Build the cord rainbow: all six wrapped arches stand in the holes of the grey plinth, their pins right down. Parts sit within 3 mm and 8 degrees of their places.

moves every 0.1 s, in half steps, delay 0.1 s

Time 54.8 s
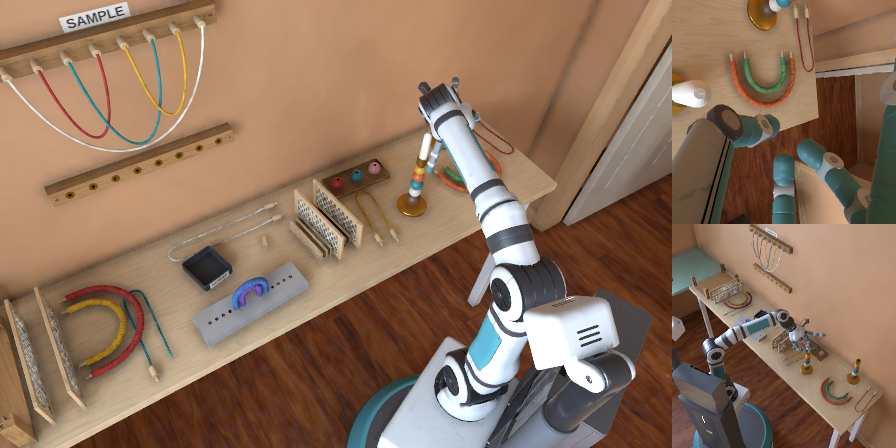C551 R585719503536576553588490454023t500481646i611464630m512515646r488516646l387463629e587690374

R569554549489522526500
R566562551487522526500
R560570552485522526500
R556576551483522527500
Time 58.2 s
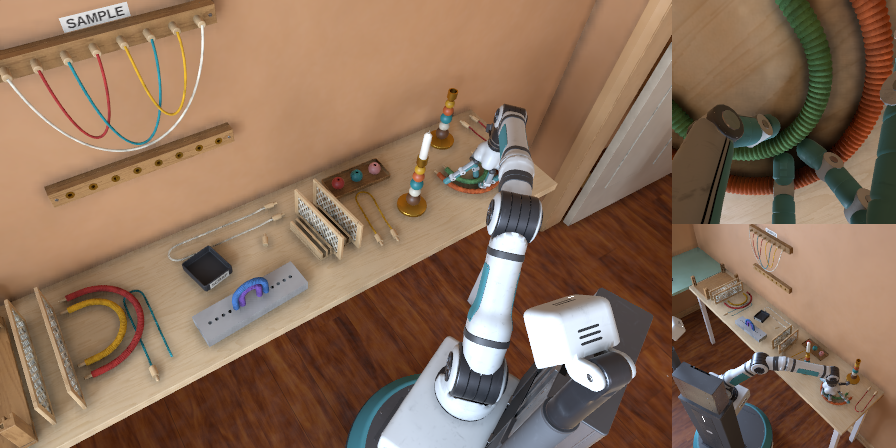C551 R620791532495600507556509418021t500481646i611464630m511514646r489514646l387463629e601714429

Rt500504500m498498501r502498501
Rm498498501
Rt500504500i502499498m497497500r503498500
Rm497497500r503497500
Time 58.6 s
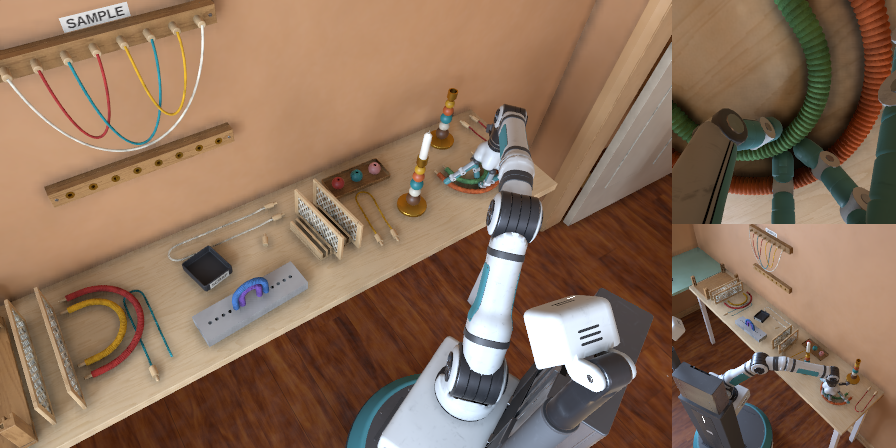C551 R620791532495600507556509418014t500484647i611464631m509511646r491511646l387463629e601714429

Rt500499500m500501500
Rt500503498i501500499m499499499r501499499l501501501
Rt500505498i498501502l503501503
Rt500506497i496501503m498498499l505502504
Rt500505498i496501503l505502505
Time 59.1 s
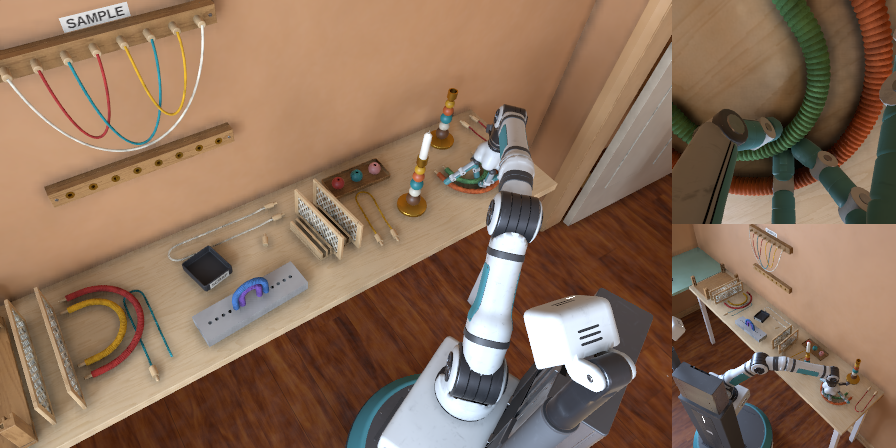C551 R620792532495600507556509418013t500485647i610464632m508511646r491511646l389464631e601714429

R498502498t500504498i497501502l505502504
R498496498i495502504m499498499r501498499l506502505
R498484498i494502504l504501503
R500466498500500500500i494502504l504501503
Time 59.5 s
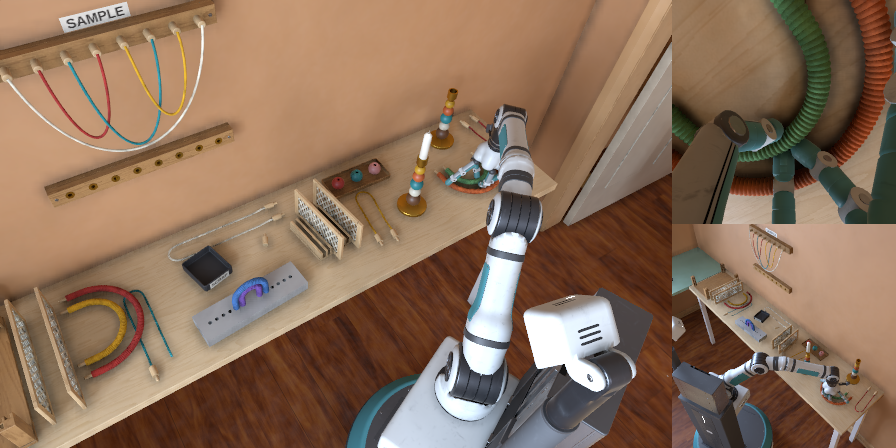C551 R620791532495600507556509418013t500485646i603466637m508511646r491511646l396466637e601714429

R499452496
R500448498502500500500
R500454498504500499500
R500470498
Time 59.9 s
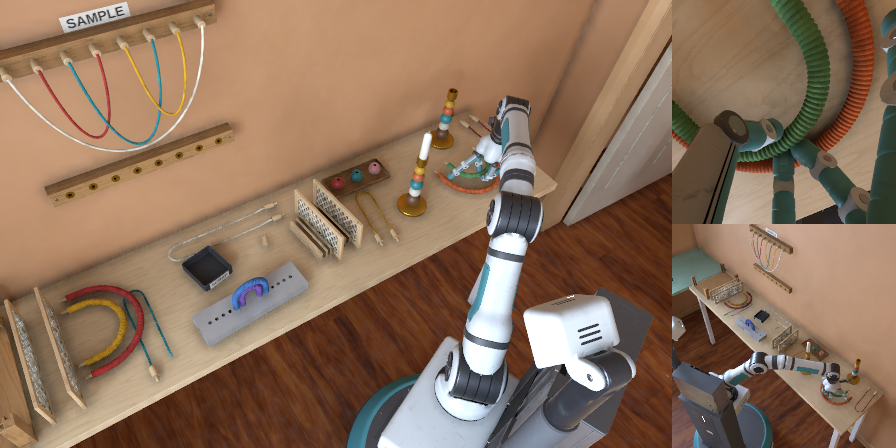C551 R620782532495600508556509418013t500485646i600468639m508511646r491511646l398467638e601712427

hold
hold
hold
hold
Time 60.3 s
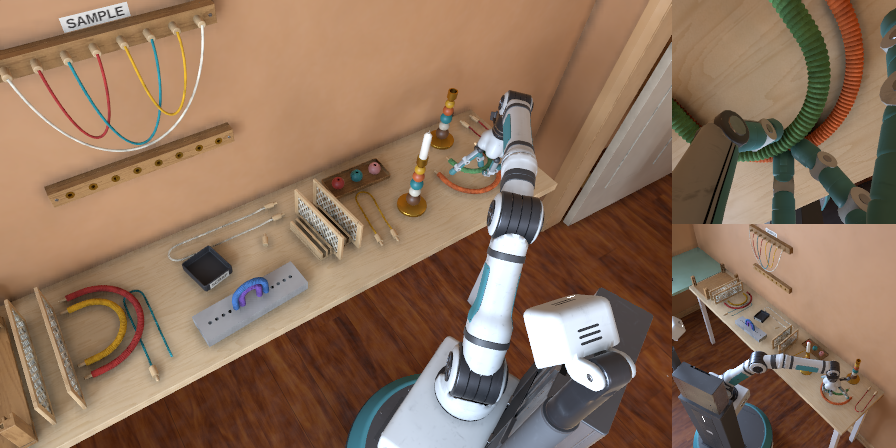C551 R620779532496600509556510418013t500485646i600468639m508511646r491511646l398467638e601712427

Ri499500501m500497499
R500486498502500500500
R499466496504498497500
R497442494509496495500
R493420491513494494500
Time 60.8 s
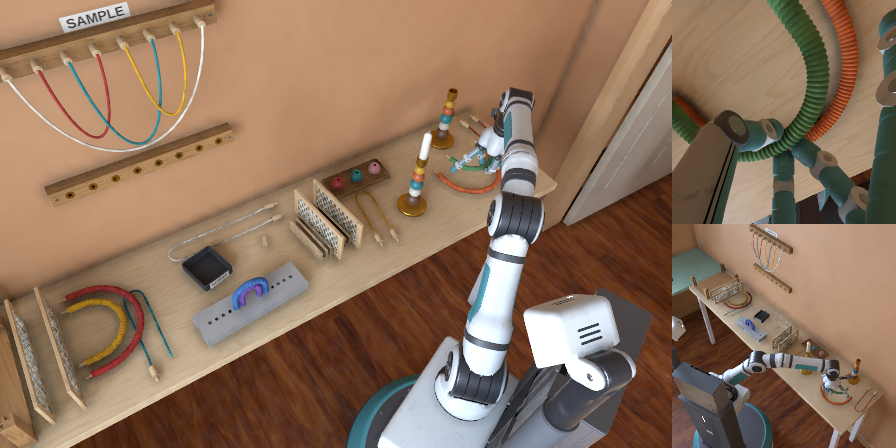C551 R619773532497599512557511419012t500485646i599468640m509511646r492511645l398467638e600709424

R488402486517492492500
R485396482519488489500
R481394478521488489500
R476396475521488489500
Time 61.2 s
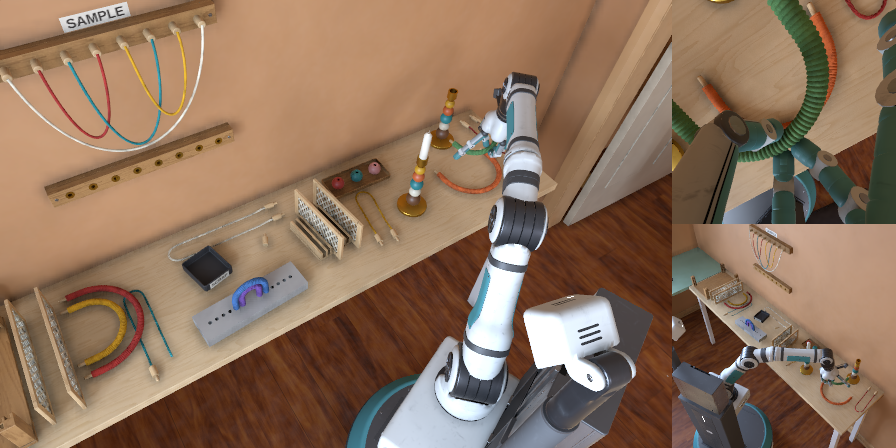C551 R616748528503596528566519427012t500485646i599468640m509511646r492511645l398467638e596701413

R470398470518486487500r500498499
R465402466518486485500
R461406463518486485500
R456408460518484485500
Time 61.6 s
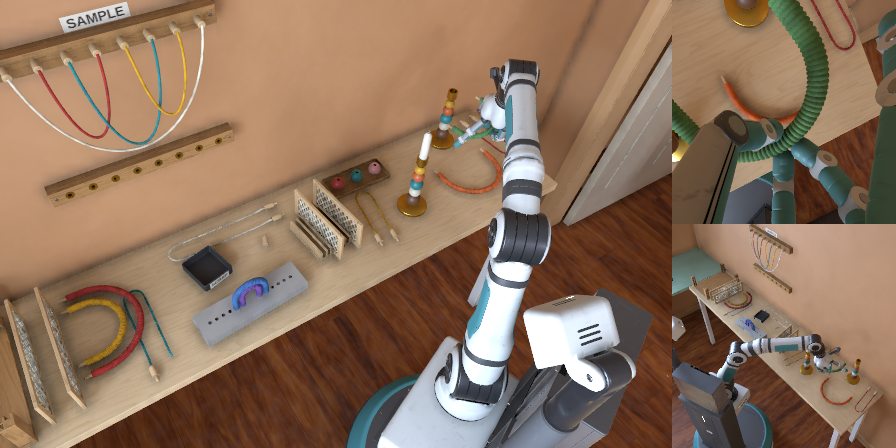C551 R609730522509591540574521436012t500485646i599468640m509511646r491511645l398467638e592694398

R452412456518484485500
R445418453516482484500
R437428452514482482500
R429436451514480482500
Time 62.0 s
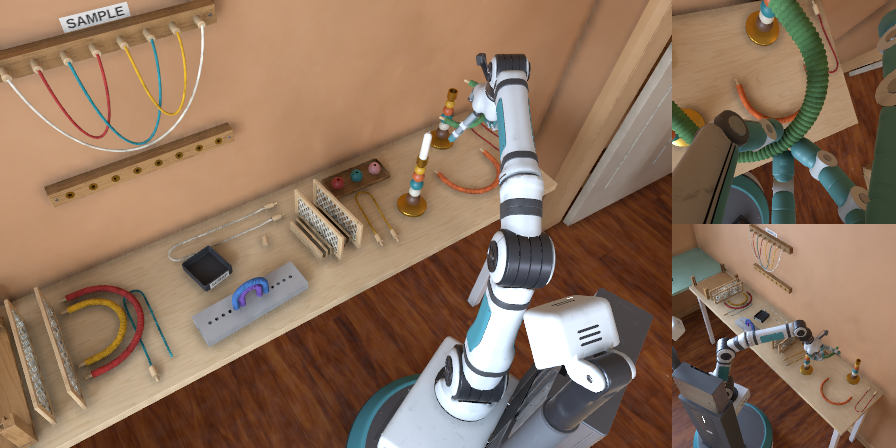C551 R597712513514584553584518449012t500485646i599468640m509510646r491511645l398467638e589690383

R422444450512480482500
R416454451509480481500
R411466454507478479500
R407474454505478479500m499499500r499498500
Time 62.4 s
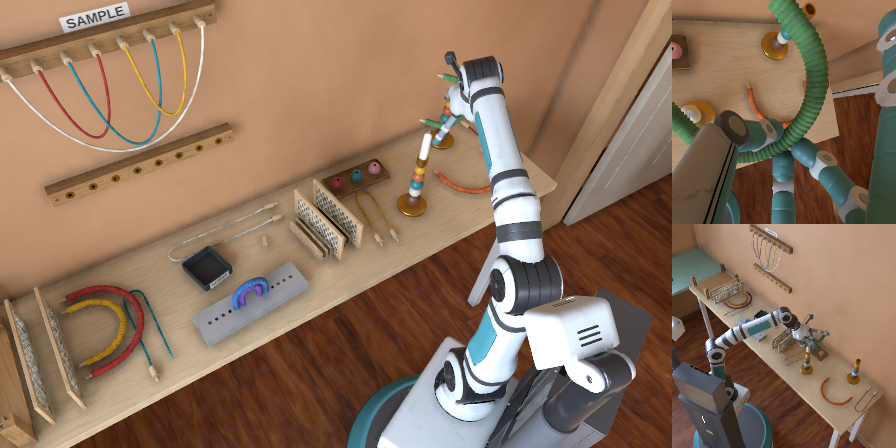C551 R579701502517577562593508465012t500485646i599468640m509510646r491511645l398467638e588689370

R405484455505480479500
R405492455505480479500
R405498455505478479500
R405504455503478477500
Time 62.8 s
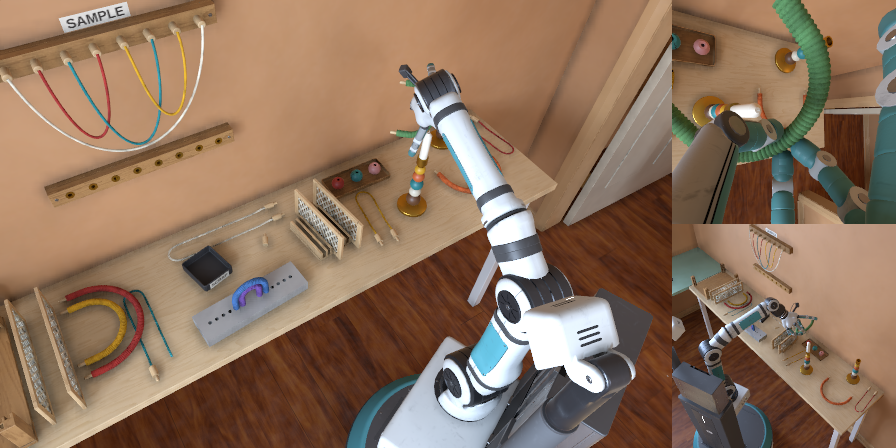C551 R558699492519571568598493480012t500485646i599468640m508511646r491511646l398467638e591690365

R405510453505480479500
R407514452507480479500
R408518450507480479500
R412522448507480481500
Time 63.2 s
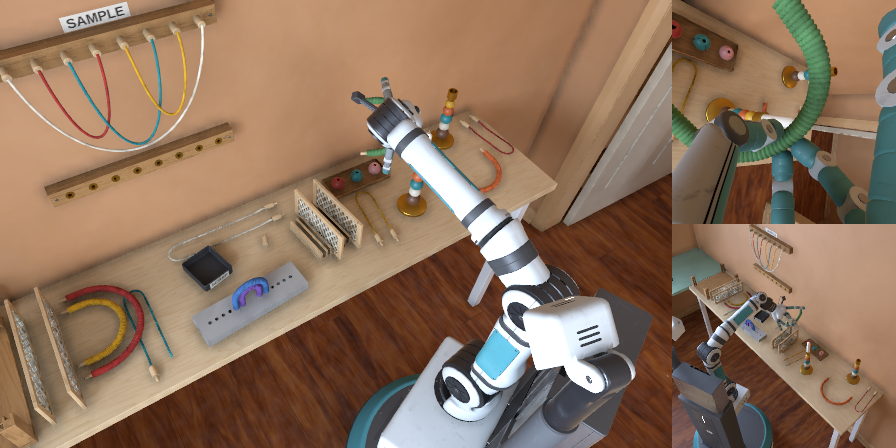C551 R537702481520563575597477494012t500485646i599468640m508511646r491511646l398467638e593690365

R413526443509480481500
R417530441509478481500
R421534438511478480500
R425534438514478482500
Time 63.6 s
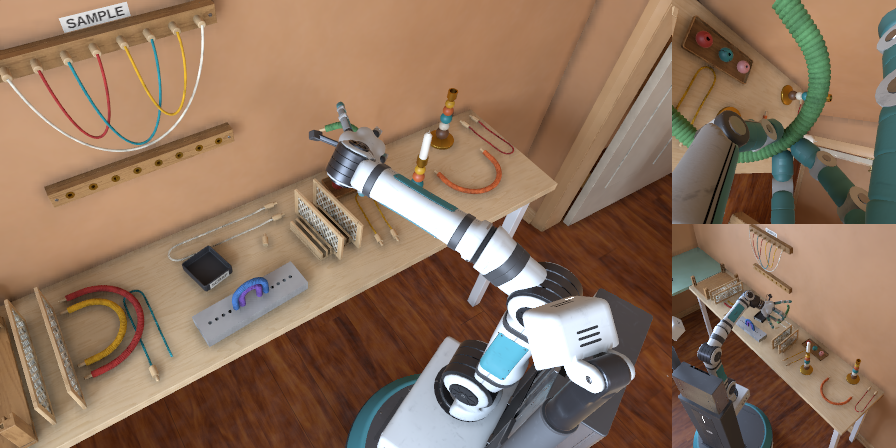C551 R518708468517554583592462506012t500485646i599468640m508511646r491511646l398467638e595690366

R428536433514476482500
R432540431514476482500
R436542430516474482500r501498499
R440544430516474482500
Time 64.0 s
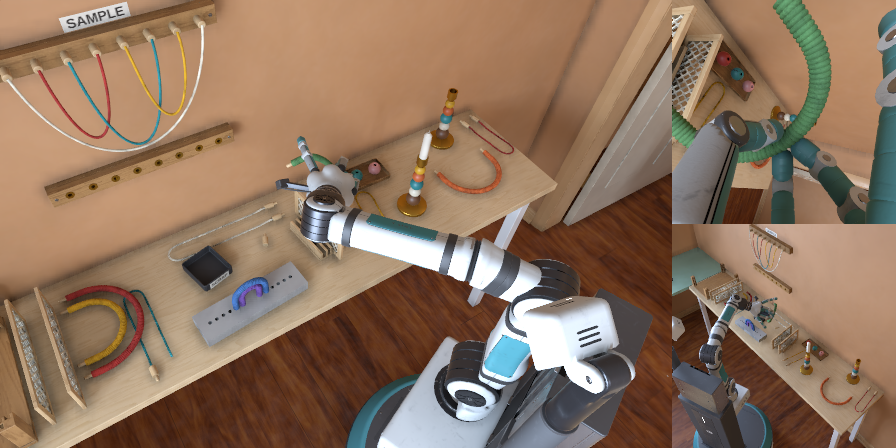C551 R501718450506540592582446518012t500485646i599468640m508511646r491511646l398467638e596690367

R444542429516474484500
R450542430516472484500
R454542434518472483500m499498498
R459540435518472483500
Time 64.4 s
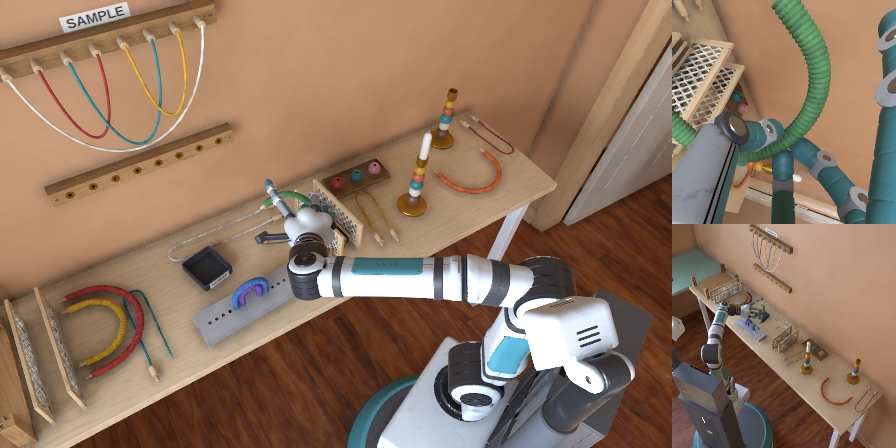C551 R491725436493528596571435525012t500485646i599468640m508511646r491511646l398467638e595690369

R463540438518472483500
R468540442518472483500
R470538446518474483500
R471536450518474483500
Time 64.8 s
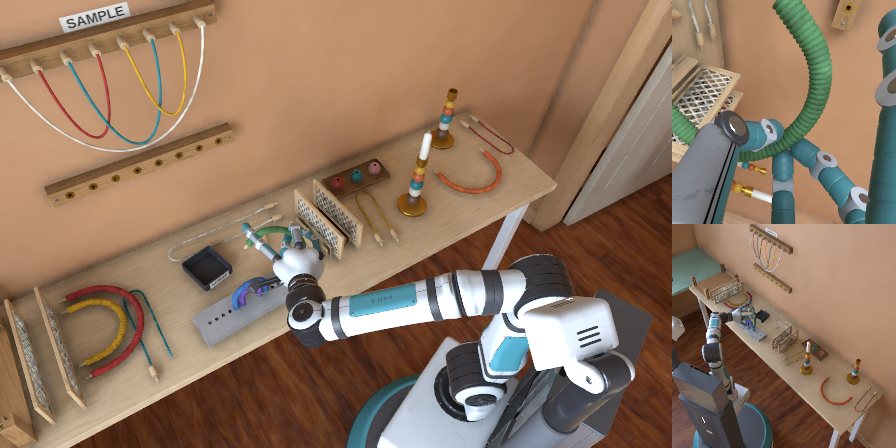C551 R482734423476517596557422528012t500486646i599468640m508511645r491511646l398467638e593690370

R472536455520474481500
R474534461520476481500
R475534467519476479500
R476532471519476479500
